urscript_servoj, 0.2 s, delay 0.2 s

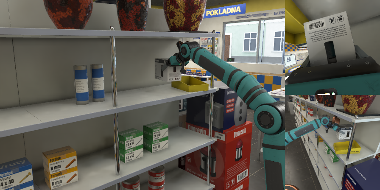R joints 52 3 63 -6 54 7, 517 -610 1374, 46 -73 -51, 85 53 0, 99. Camera 517 920 1510, 11 -97 -19, -99 -11 -2
servoj([0.9035, 0.0602, 1.1004, -0.1103, 0.9421, 0.1207])
rq_move(26)

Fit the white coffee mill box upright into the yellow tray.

servoj([0.9696, 0.0272, 1.1366, -0.1304, 0.9068, 0.1371])
rq_move(48)
